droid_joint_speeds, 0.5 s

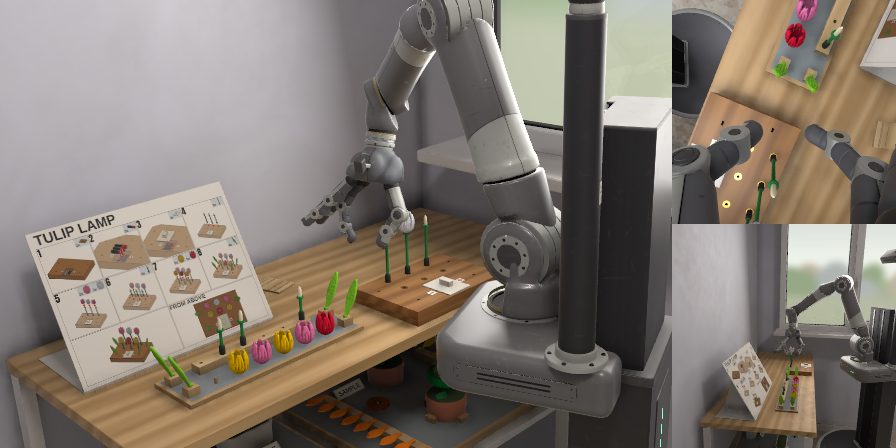R joints 10 16 -32 113 4 78 -77, 447 -203 963, 5 31 -95, 100 0 6, 44, tips 0 -35 176, 30 122 160, 0 33 178, -30 124 157. Torso joints 676. Base. Camera -342 1381 1608, 45 -83 -33, -89 -46 -6

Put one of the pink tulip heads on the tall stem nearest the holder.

[-0.41, -0.04, 0.13, 0.25, 0.22, -0.38, 0.33, 0.71, 0.000, 0.000, 0.000, 0.000, 0.002, -0.002, 0.000, 0.000, 0.000, 0.000, 0.000, 0.000, 0.002, 0.000, 0.000, 0.000]
